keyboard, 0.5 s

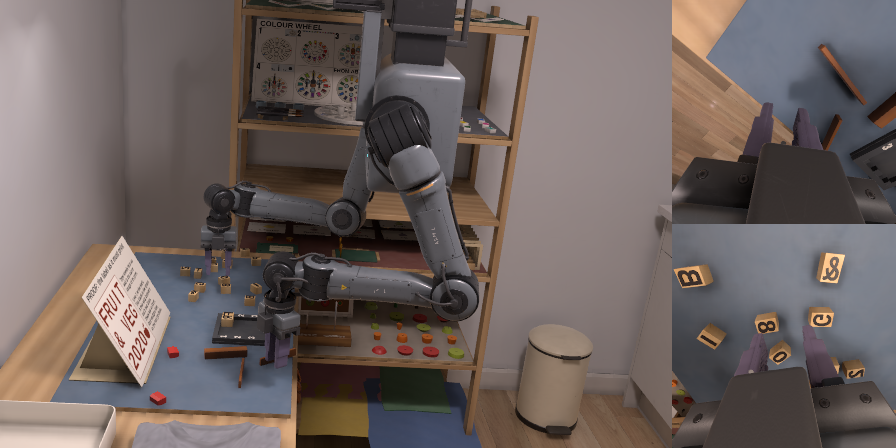R -265 841 1921, 1 100 0, -100 1 -10, 42. L -68 837 1452, 0 100 0, -61 0 79, 26. Base. Camera 920, 3 33 94, 100 -8 0

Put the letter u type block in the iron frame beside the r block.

R> a28 f5 w111 q1
